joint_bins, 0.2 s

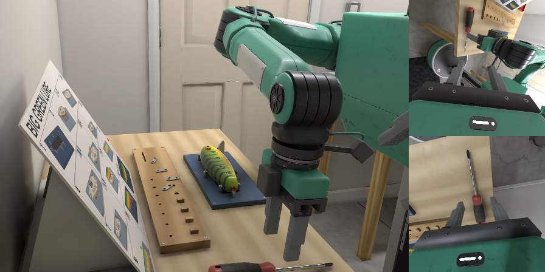R joints 99 -22 -99 66 -81 82 86, 498 280 53, 6 0 -100, -1 100 0, 56. L joints 125 87 -107 99 138 -93 21, 465 442 235, 1 -71 -71, 0 -71 71, 54. Torso joints 569. Base. Camera 747 725 387, -26 -90 -34, -96 27 3

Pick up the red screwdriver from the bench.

128 128 128 128 128 128 128 131 128 128 128 128 128 128 128 126 128 128 128 128
